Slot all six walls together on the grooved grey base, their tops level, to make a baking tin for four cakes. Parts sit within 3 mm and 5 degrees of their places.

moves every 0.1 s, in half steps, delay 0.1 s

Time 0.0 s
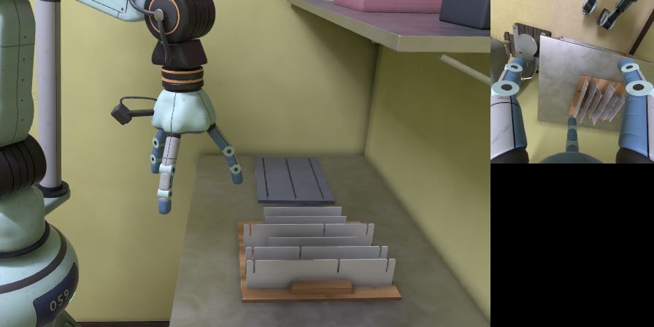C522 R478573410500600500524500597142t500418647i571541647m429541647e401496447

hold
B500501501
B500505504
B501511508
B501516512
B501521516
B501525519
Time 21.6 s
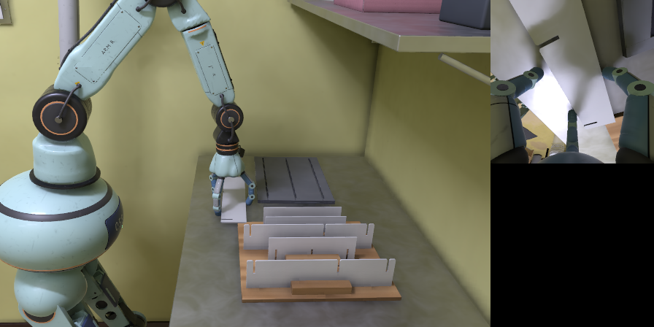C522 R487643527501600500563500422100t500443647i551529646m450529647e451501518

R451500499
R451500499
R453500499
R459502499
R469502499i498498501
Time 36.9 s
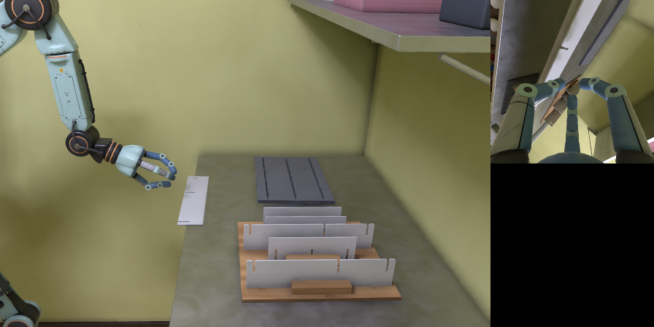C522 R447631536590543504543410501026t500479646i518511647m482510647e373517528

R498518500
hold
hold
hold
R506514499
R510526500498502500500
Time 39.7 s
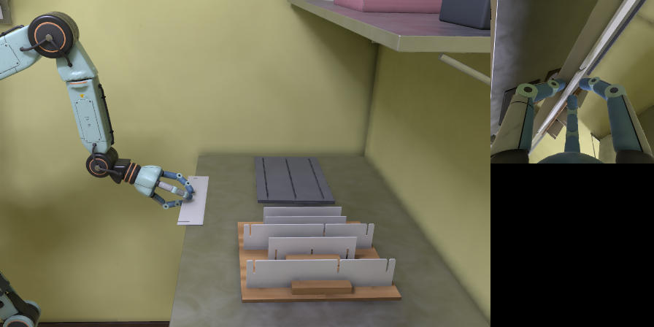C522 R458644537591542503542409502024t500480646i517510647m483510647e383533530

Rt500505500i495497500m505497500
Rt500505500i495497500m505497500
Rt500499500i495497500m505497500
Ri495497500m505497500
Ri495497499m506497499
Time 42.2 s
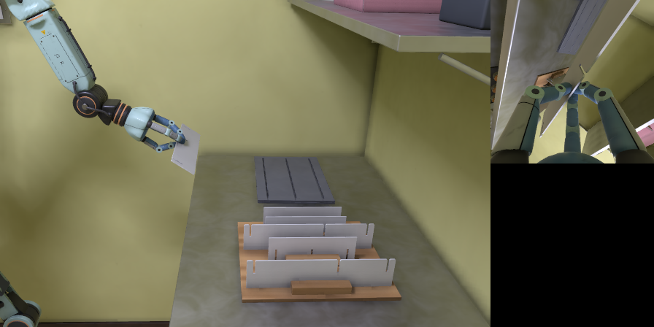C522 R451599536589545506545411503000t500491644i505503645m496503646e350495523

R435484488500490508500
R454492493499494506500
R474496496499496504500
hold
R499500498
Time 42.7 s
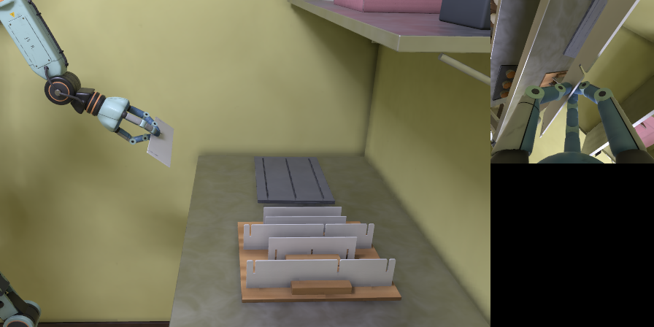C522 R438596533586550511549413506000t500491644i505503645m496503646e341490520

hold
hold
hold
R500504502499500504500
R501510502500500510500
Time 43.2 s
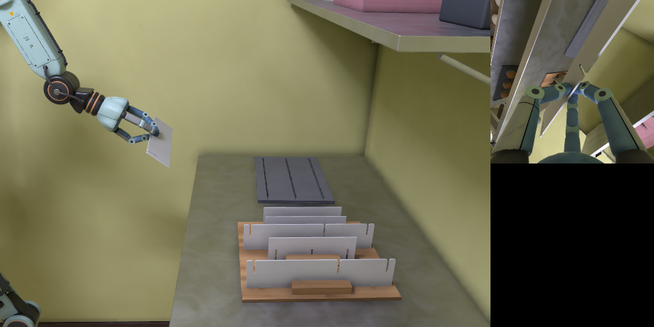C522 R438596533586551511550414506000t500491644i505503645m496503646e341490520

R504516501498500516500
R506520501499500522500
R501522502497500528500
R498522501496500534500
R492520500497500538500
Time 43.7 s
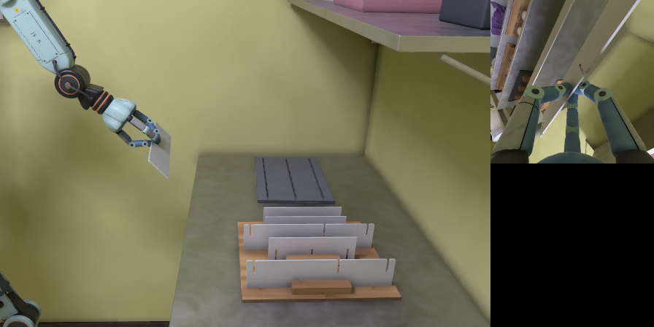C522 R438602534574567510566426508000t500491644i505503645m496503646e341490520

R486516499496500542500
R480510497495500544500
R474500498495500546500
R466492496495500546500
R464484495496500542500
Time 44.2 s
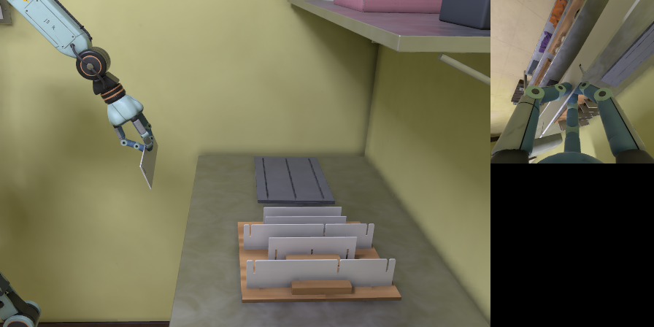C522 R432605533541591506590458511000t500491644i505503645m496503646e342490520

R462478495494500540500
R462472495495500538500
R464470495496500534500
R470472495497500528500
R476478496497500520500
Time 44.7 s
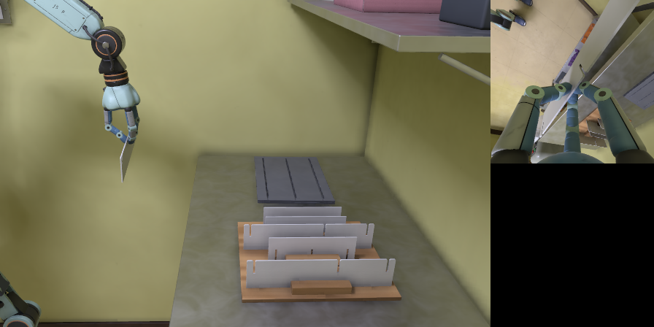C522 R421599531509600501599491513000t500491644i505503645m496503646e343491520

R484484496499500514500
R492492498
R498498500500500502500
hold
hold
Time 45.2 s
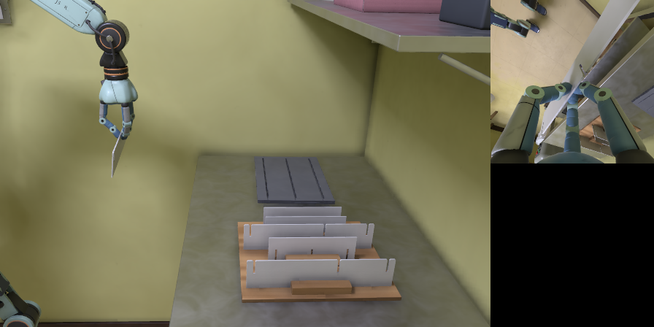C522 R418596531500600500599500513000t500491644i505503645m496503646e343491520

hold
B505499500
B514498500
B524496500
R508502500 B534494500
B543493500
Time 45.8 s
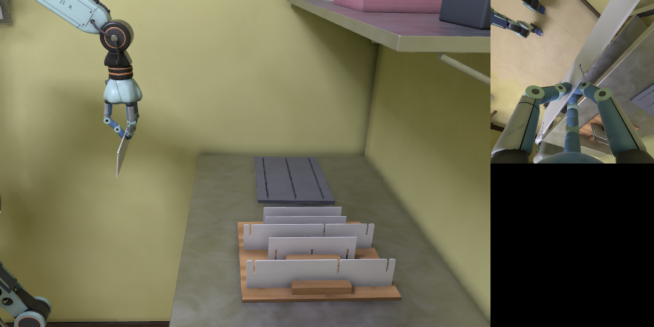C522 R423596530501600500599499513000t500491644i505503645m496503646e348491520

B550492500
B556490500
B561489501
B565489501
B566489500
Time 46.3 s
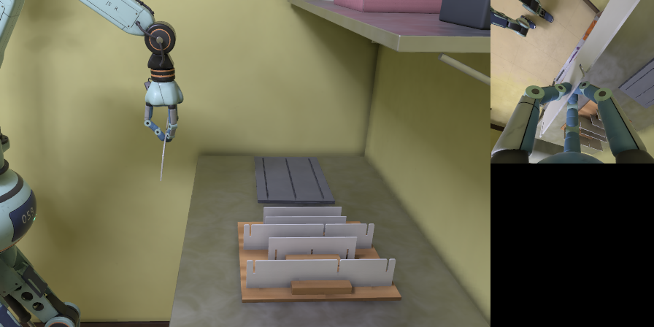C522 R452596527500600500599500513000t500491644i505503645m496503646e377491517

B565489500
B563489500
B560490500
B555491500
B550492500
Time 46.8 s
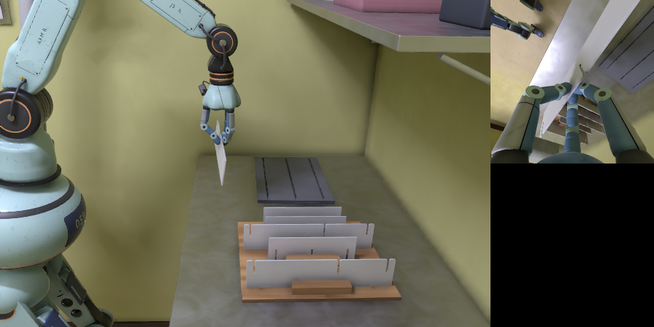C522 R488596523500600500599500513000t500491644i505503645m496503646e412491513

B541493500
B533494500
B523496500
B514498500
hold
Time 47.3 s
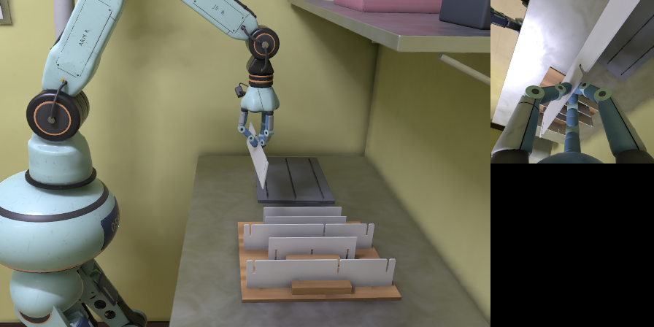C522 R509597520500600500599500513000t500491644i505503645m496503646e434491510

hold
hold
hold
hold
hold
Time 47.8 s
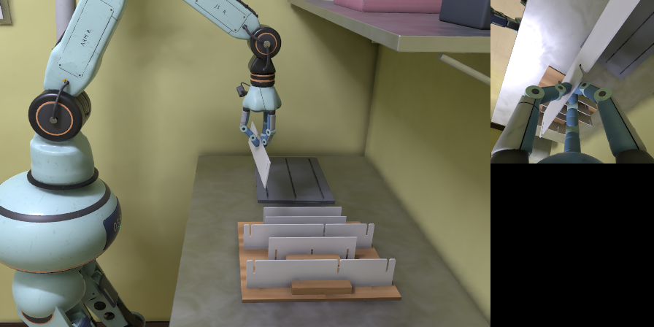C522 R510596521500600500599500513000t500491644i505503645m496503646e435491510

hold
hold
R502502515
R506506534500502498500
R510510558499504494500
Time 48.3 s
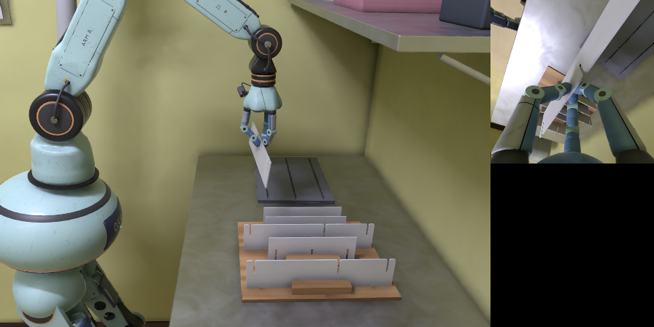C522 R510597522500600500599500513000t500491644i505503645m496503646e435491511

R514514578499506494500
R517518597502506492500
R520520612502506490500
R520526618500508490500
R520532618500508490500
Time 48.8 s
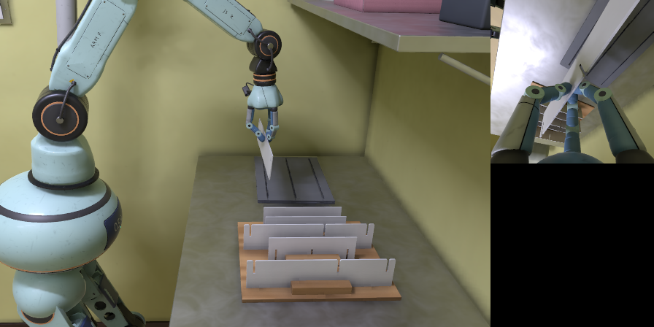C522 R514601544507600500599493508000t500491644i505503645m496503646e439494519

R520546610500506490500
R518560595502506492500
R511568563501504494500
R506570534501502496500
R503552513
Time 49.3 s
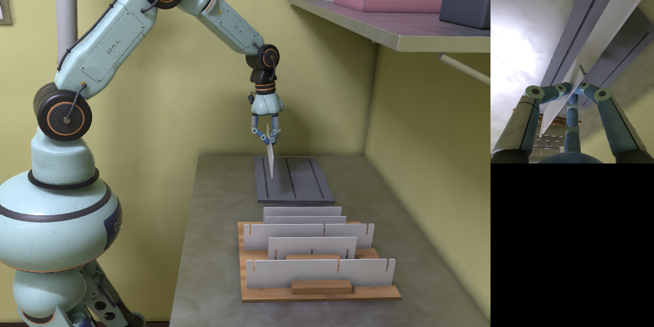C522 R519615571514599499599486502000t500491644i505503645m496503646e448505534

R500532502
R499514498
R500504498
R500500500
hold
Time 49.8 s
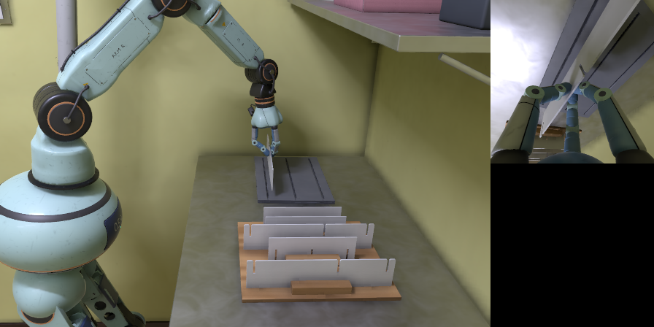C522 R519623573515599499599485501000t500491644i505503645m496503646e451508536

hold
R494508501502500500500
R489516503504500501500
R486520505
R487516503502498500500
R491512502
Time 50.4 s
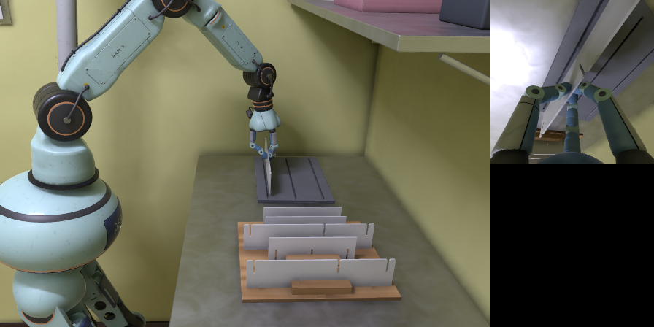C522 R517626573514599501599486501000t500491644i505503645m496503646e452509537

R498510501
R500508500
R500506498
R501504496
R499502496
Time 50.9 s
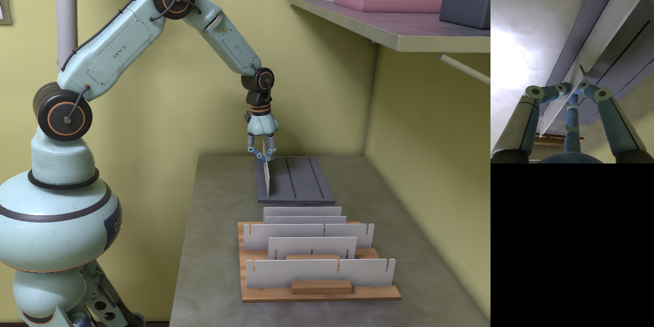C522 R516629574514599501599486502000t500491644i505503645m496503646e452510537

R499500496
R501500496
R500502498498500501500
R500504500
R500506500
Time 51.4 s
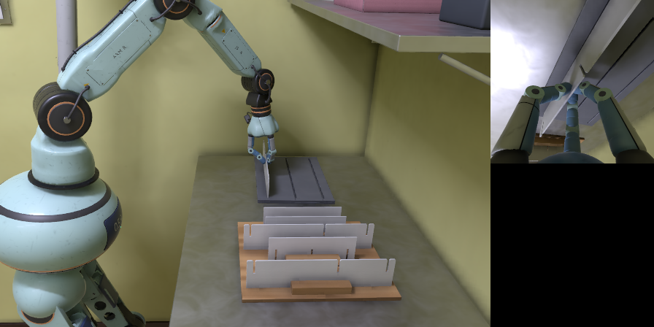C522 R516630573514599501599486502000t500491644i505503646m496503646e453510537

R500506500
hold
R499500498
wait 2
R500502498t500520488i473484476m528483475
R502502499t500507496i489494493m511494493
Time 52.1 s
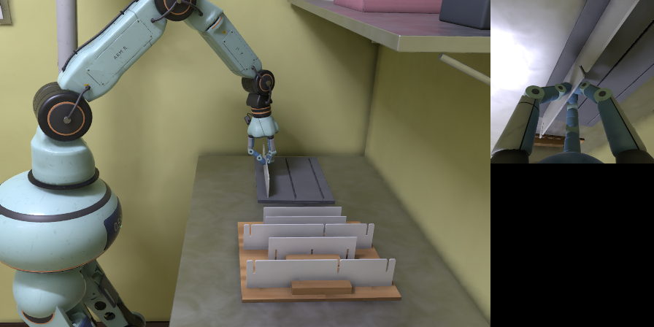C522 R516631573513599500599487502000t500491644i505503646m496503646e453511537

Rt500499500i501500500m499500500
Rt500497500i502501500m497501500
R500502498t500496500i503501499m497501499
hold
hold
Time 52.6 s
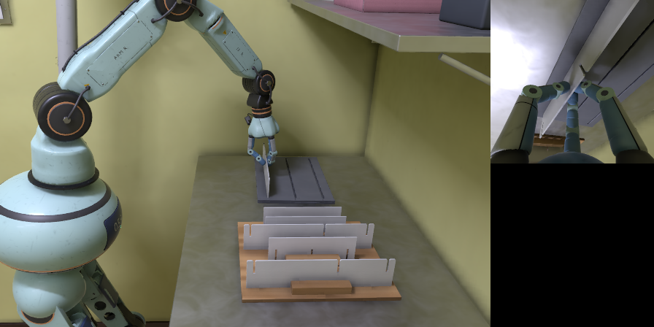C522 R516631573513599500599487502005t500487644i508505646m493505646e453511537

Ri503502500m497502500
Rt500500501i504502501m494503501
Rt500500502i504502501
R500498500t500499502
R500496500
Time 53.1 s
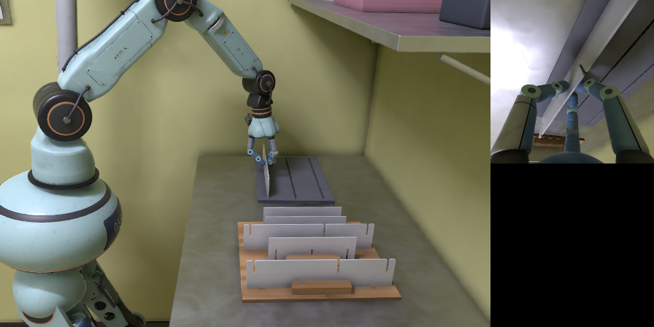C522 R516631573513599500599487502013t500486645i512507646m488508646e453511537

R500492500
R500486500t500499500i501501500
R500480500
R500474500
R500468500
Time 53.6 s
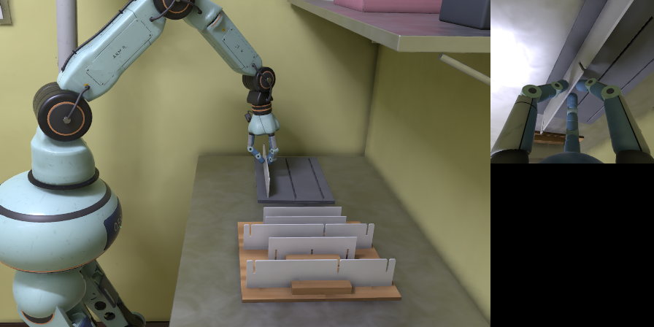C522 R516628573513599500599487502016t500484646i514508646m486508647e452509537

R500464498498502500500
R503462488498504500500
R506462460500514502500
R512464427501526502500
R518476395501536504500
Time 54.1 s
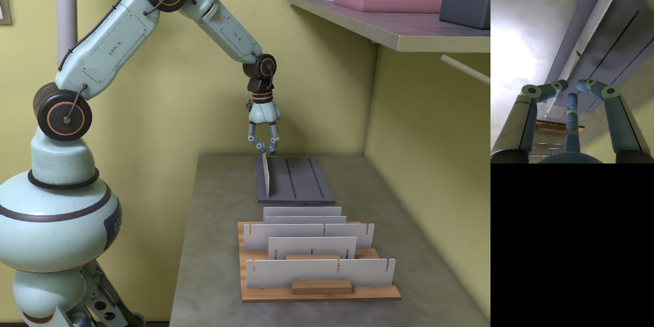C522 R517618569513599499599487497016t500484646i514508646m486508647e449505533

R520488377501542504500
R522496371501546504500
R520498371501546504500
R520500369501546504500
R522500369500544502500
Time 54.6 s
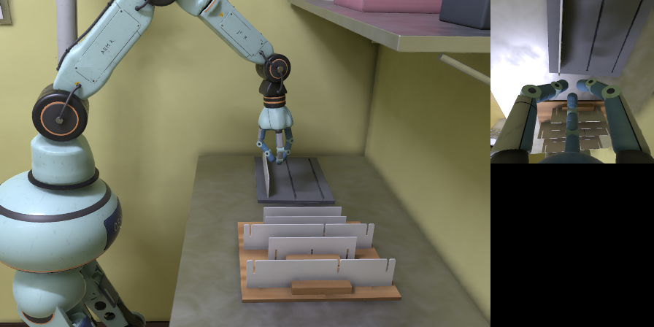C522 R523615537508600497591491459016t500484646i514508646m486508647e450501519

R522502369500546502500
R520500371501546504500
R520500369501546502500
R520500369501544502500
R520500371501544502500
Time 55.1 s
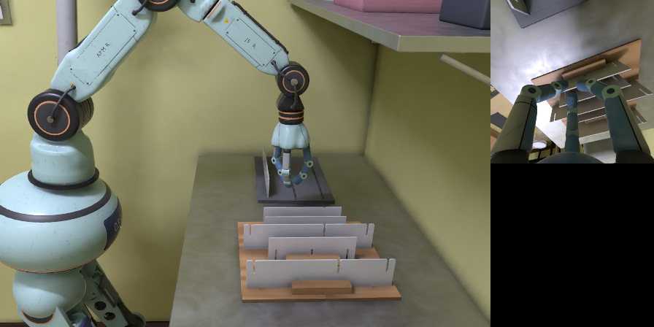C522 R529615501504600496565495424016t500484646i514508646m486508647e454504504

R522500371502546500500
R522500369502546500500
R520502371504544501500
R520506371502540500500
R518512377502536500500
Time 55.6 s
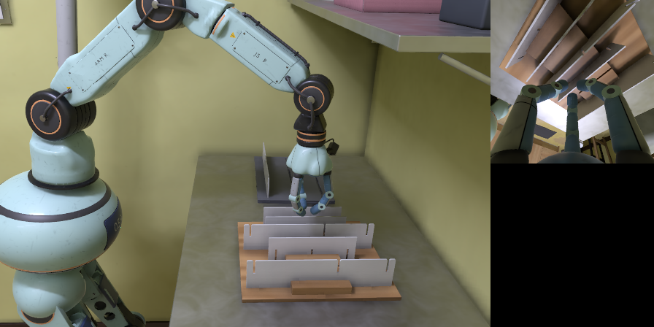C522 R536615461500600499523499403016t500484646i514508646m486508647e462516484

R516518393500528500500
R513522413500518500500
R510520443
R506516467499502498500
R504508484
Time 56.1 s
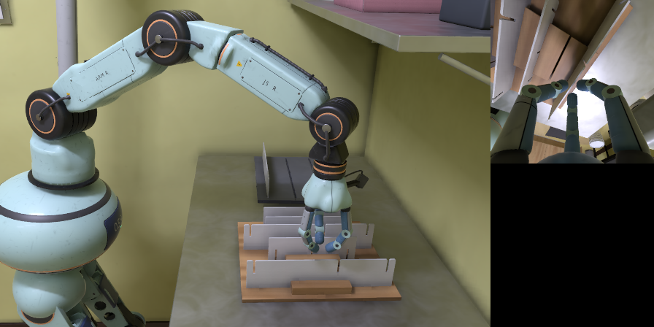C522 R540619439499600501506501400016t500484646i514508646m486508647e466527473

hold
R500500500
hold
R500502502t500495500i504502500m495502500
R501512502
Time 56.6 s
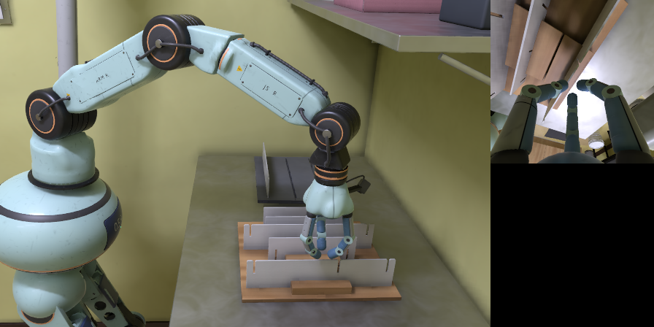C522 R540620437500600500505500400016t500484646i514508646m486508647e466528472

R501522502500498500500m496502500
R500528502
R500528502
R500526500
R500522500
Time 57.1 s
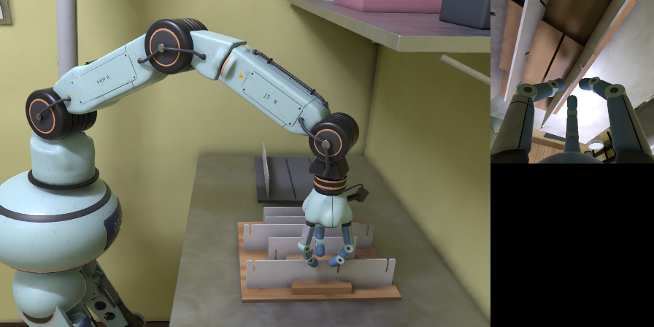C522 R540626437500600500506500400026t500479646i518510646m482510647e468530472

R500512500
hold
hold
Rt500504500i496498500m504498500
hold
Rt500504500i496498500m504498500
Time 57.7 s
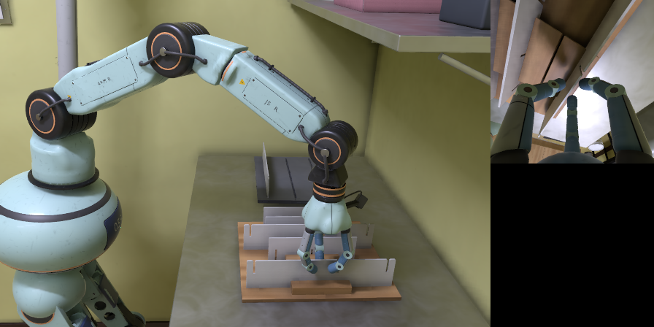C522 R540629438500600500506500400025t500480646i517510646m482510647e468531472

Rt500504500i496498500m505497500
Rt500504500i496498500
Rt500504500i496498500m505497500
Rt500504500i496497500m505497500
Rt500504500i496497500m505497500
